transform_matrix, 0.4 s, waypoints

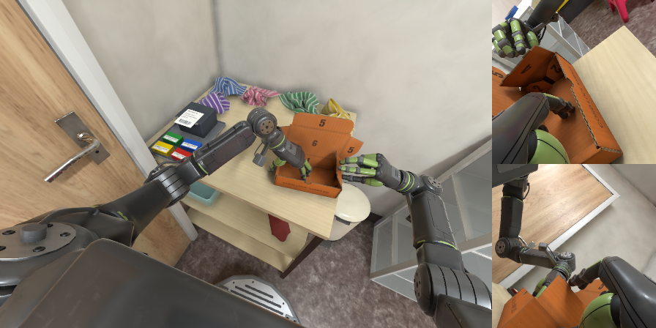R 505 -135 881, 4 93 -37, -24 37 90, 61, tips 14 14 126, 23 87 129, 6 91 126, -10 41 60, -22 40 54. L 491 26 818, 10 3 -99, -9 100 2, 96, tips 15 10 123, 24 -104 125, 6 -104 125, -10 -40 66, -21 -39 59. Base. Camera 91 27 1335, 59 22 -78, 35 -94 0
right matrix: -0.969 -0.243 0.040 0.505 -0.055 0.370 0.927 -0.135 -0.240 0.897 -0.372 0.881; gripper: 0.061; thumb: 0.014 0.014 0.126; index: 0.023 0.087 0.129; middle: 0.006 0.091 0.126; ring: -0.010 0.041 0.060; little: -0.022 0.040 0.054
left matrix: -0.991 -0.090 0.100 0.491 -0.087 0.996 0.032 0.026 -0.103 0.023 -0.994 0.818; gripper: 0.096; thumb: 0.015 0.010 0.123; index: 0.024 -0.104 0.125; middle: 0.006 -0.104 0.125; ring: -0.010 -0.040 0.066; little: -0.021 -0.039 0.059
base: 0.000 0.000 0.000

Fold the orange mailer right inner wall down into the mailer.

right matrix: -0.961 -0.263 0.081 0.503 -0.050 0.457 0.888 -0.134 -0.271 0.850 -0.452 0.873; gripper: 0.028; thumb: 0.016 0.036 0.121; index: 0.023 0.074 0.125; middle: 0.006 0.076 0.124; ring: -0.010 0.042 0.059; little: -0.021 0.041 0.053
left matrix: -0.992 -0.090 0.083 0.490 -0.084 0.994 0.075 0.026 -0.089 0.068 -0.994 0.806; middle: 0.005 -0.115 0.125; little: -0.022 -0.039 0.059
